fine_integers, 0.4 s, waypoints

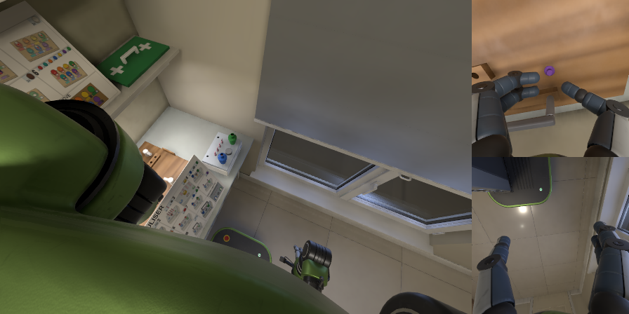R 152 -219 70, 11 0 -99, 99 0 11, 126, tips 0 -75 146, 12 74 147, -12 74 147. L 85 719 62, 0 0 -100, -94 35 0, 30, tips 0 24 129, 12 -23 131, -12 -23 131. Base. Head 25 62. Camera 89 29 991, 43 20 -88, 42 -91 0
15159,-21869,6991,21609,21699,1159,12610,0,-7486,14558,1152,7366,14673,-1152,7366,14673,8500,71900,6190,17883,-25824,-43,3012,0,2419,12944,1152,-2289,13060,-1151,-2315,13075,0,0,0,4357,10816

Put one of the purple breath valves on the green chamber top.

15165,-21862,6991,21615,21703,1177,12610,0,-7483,14560,1151,7360,14675,-1151,7360,14675,8350,71972,810,17777,-25898,-45,3018,0,2440,12952,1152,-2305,13022,-1151,-2327,13067,0,0,0,4370,10817
